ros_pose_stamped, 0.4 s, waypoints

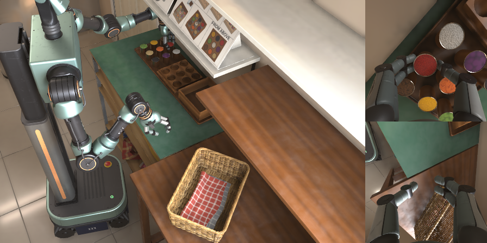R 428 -248 173, 43 7 -90, 90 0 43, 33, tips 0 -26 145, 12 25 147, -12 25 146. L 617 491 51, 19 -12 -97, -51 -86 1, 38, tips 0 28 145, 12 -28 146, -12 -28 146. Base. Camera 247 -1308 1484, 16 63 -76, 97 -22 3
right_pose: {position: {x: 0.4280, y: -0.2476, z: 0.1726}, orientation: {x: 0.685, y: 0.694, z: 0.178, w: 0.131}}
right_gripper: {position: 0.0334}
right_thumb: {thumb_x: 0.0000, thumb_y: -0.0259, thumb_z: 0.1454}
right_index: {index_x: 0.0115, index_y: 0.0247, index_z: 0.1466}
right_middle: {middle_x: -0.0115, middle_y: 0.0245, middle_z: 0.1463}
left_pose: {position: {x: 0.6175, y: 0.4907, z: 0.0507}, orientation: {x: 0.958, y: -0.264, z: 0.107, w: 0.032}}
left_gripper: {position: 0.0383}
left_thumb: {thumb_x: 0.0000, thumb_y: 0.0277, thumb_z: 0.1452}
left_index: {index_x: 0.0115, index_y: -0.0276, index_z: 0.1463}
left_middle: {middle_x: -0.0115, middle_y: -0.0280, middle_z: 0.1465}
base: {forward: 0.0000, left: 0.0000, turn_left: 0.000}

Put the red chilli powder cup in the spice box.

right_pose: {position: {x: 0.4279, y: -0.2478, z: 0.1726}, orientation: {x: 0.685, y: 0.694, z: 0.178, w: 0.131}}
right_gripper: {position: 0.0335}
right_thumb: {thumb_x: 0.0000, thumb_y: -0.0260, thumb_z: 0.1454}
right_index: {index_x: 0.0115, index_y: 0.0248, index_z: 0.1465}
right_middle: {middle_x: -0.0115, middle_y: 0.0246, middle_z: 0.1463}
left_pose: {position: {x: 0.6193, y: 0.4851, z: 0.0824}, orientation: {x: 0.958, y: -0.263, z: 0.108, w: 0.032}}
left_gripper: {position: 0.0233}
left_thumb: {thumb_x: 0.0000, thumb_y: 0.0152, thumb_z: 0.1420}
left_index: {index_x: 0.0115, index_y: -0.0180, index_z: 0.1443}
left_middle: {middle_x: -0.0115, middle_y: -0.0173, middle_z: 0.1443}
base: {forward: 0.0000, left: -0.0001, turn_left: 0.000}
